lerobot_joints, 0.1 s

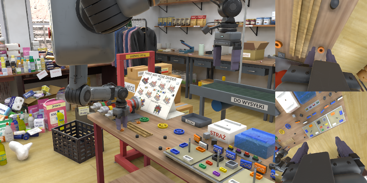R joints 115 15 -113 86 -76 26 160, 529 -78 453, 0 0 -100, 0 -100 0, 94. L joints -9 -3 48 92 -36 -82 -75, 263 474 26, 0 0 -100, -89 -45 0, 39. Torso joints 657. Base. Camera -109 -877 606, 32 91 -25, 94 -34 -2
{"right_j1.pos": 115.5, "right_j2.pos": 14.5, "right_j3.pos": -113.1, "right_j4.pos": 86.2, "right_j5.pos": -75.5, "right_j6.pos": 25.6, "right_j7.pos": 159.9, "right_grip.pos": 100, "left_j1.pos": -9.4, "left_j2.pos": -3.4, "left_j3.pos": 48.0, "left_j4.pos": 91.9, "left_j5.pos": -36.3, "left_j6.pos": -81.8, "left_j7.pos": -75.0, "left_grip.pos": 41, "t1.pos": 656.8, "forward.pos": 0.0, "left.pos": 0.0, "turn_left.pos": 0.0}

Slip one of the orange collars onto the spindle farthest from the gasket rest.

{"right_j1.pos": 115.5, "right_j2.pos": 14.5, "right_j3.pos": -113.1, "right_j4.pos": 86.1, "right_j5.pos": -75.5, "right_j6.pos": 25.6, "right_j7.pos": 159.9, "right_grip.pos": 100, "left_j1.pos": -10.1, "left_j2.pos": -2.2, "left_j3.pos": 46.4, "left_j4.pos": 89.9, "left_j5.pos": -35.3, "left_j6.pos": -79.6, "left_j7.pos": -74.5, "left_grip.pos": 41, "t1.pos": 656.8, "forward.pos": 0.0, "left.pos": 0.1, "turn_left.pos": 0.0}
